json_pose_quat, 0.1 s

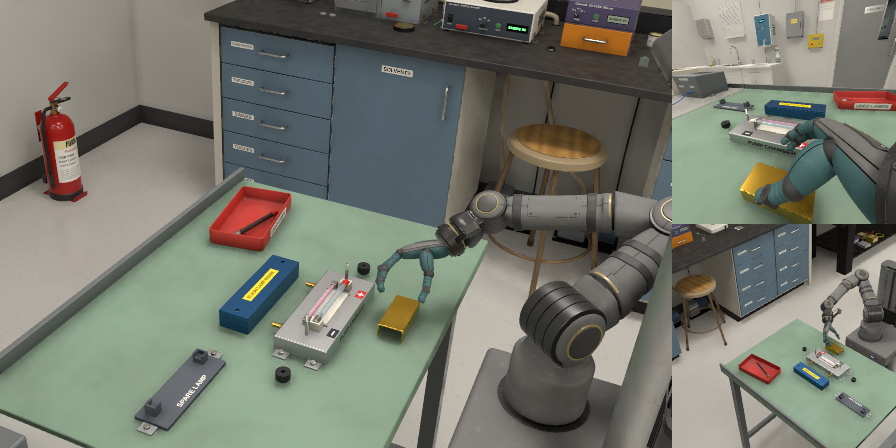R 337 -60 71, 0 74 -67, 100 0 1, 63, tips 13 1 104, 18 77 105, 4 77 105. Base. Camera 43 1015 842, 32 -80 -50, -92 -40 5
{"arm": {"position": [0.337, -0.060, 0.071], "rotation": [0.284, -0.645, -0.647, -0.289], "gripper": 0.063, "thumb": [0.013, 0.001, 0.104], "index": [0.018, 0.077, 0.105], "middle": [0.004, 0.077, 0.105]}, "base": [0.000, 0.000, 0.000]}

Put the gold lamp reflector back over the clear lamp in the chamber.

{"arm": {"position": [0.335, -0.061, 0.063], "rotation": [0.286, -0.646, -0.648, -0.286], "gripper": 0.064, "thumb": [0.013, 0.002, 0.104], "middle": [0.004, 0.078, 0.105]}}
